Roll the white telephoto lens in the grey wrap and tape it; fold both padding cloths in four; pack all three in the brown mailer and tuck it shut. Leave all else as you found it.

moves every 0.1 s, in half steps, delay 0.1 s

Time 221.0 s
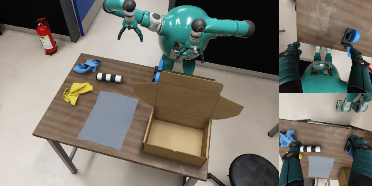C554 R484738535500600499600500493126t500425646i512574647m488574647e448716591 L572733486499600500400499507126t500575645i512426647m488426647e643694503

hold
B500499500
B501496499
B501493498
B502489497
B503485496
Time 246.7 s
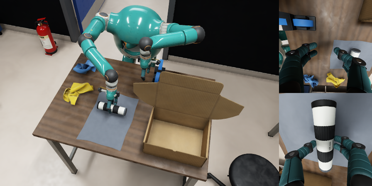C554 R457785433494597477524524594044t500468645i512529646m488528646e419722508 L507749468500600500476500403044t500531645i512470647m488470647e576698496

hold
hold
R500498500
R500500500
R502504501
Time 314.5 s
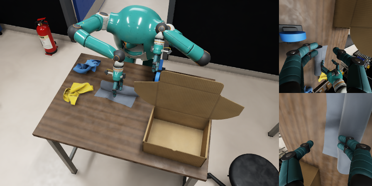C554 R464777458491593464522537590066t500459645i512542647m488541647e405712516 L521748478484578439481437424040t500529646i512472647m488472647e592737490

R509482522i500498500m500500499
R508490533m500497499
R508498540
R509508539
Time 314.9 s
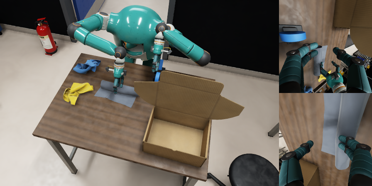C554 R465774463491592463522538590066t500459645i512542647m488542647e405710517 L521748478484578439481437424040t500529646i512472647m488472647e592737490

R509514534i500499500
R508518524
R503518515
R501512507
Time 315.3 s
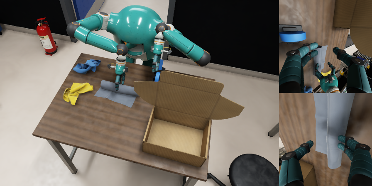C554 R467776470491592463522538590065t500459645i512541647m488541646e404709517 L521748478484578439481437424040t500529646i512472647m488472647e592737490

hold
Ri500499500
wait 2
R500500500500502500500
hold
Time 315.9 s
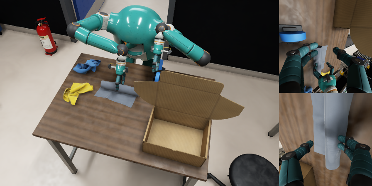C554 R467778471491592463522538590065t500459645i512540647m488541646e404710517 L521748478484578439481437424040t500529646i512472647m488472647e592737490

R500500500501504498500
R499500502501504498500
R499500502499506497500
R498498499499506497500
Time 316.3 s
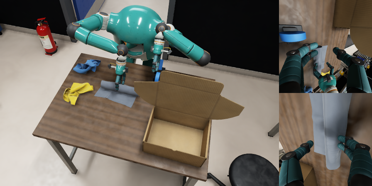C554 R467778471490593464525537589065t500459645i512540647m488541646e404710517 L521748478484578439481437424040t500529646i512472647m488472647e592737490

R496496494
R494494486501502498500
R493492478e501494503
R493492474
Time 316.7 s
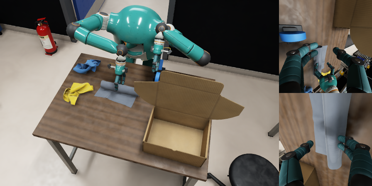C554 R466778470491593464528537589065t500459645i512540647m488541646e404710517 L521748478484578439481437424040t500529646i512472647m488472647e592737490

R495494475
R492496476
R492496476
R492498476
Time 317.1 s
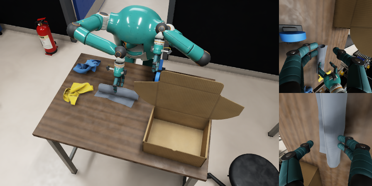C554 R465776464491593464528537589065t500459645i512540647m488541646e404710517 L521748478484578439481437424040t500529646i512472647m488472647e592737490

R492500476
R492500476
R493500474
R493500474
